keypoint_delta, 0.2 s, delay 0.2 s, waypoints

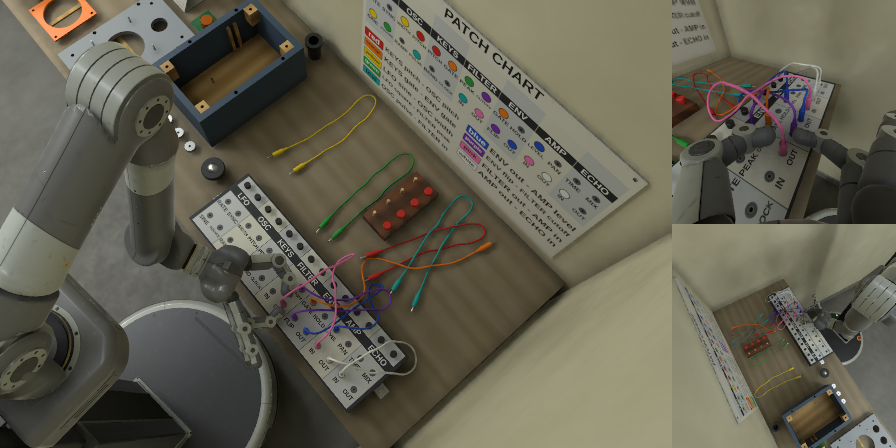R -116 1097 205, 85 38 -36, -40 2 -92, 20, tips 0 -22 158, 30 125 157, 0 21 161, -30 125 156. Base. Camera 1184, -2 95 32, 100 2 0

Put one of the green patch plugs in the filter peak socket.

R470471521498498494502498502t500499501i500500500m500500500r500500500 B500500500
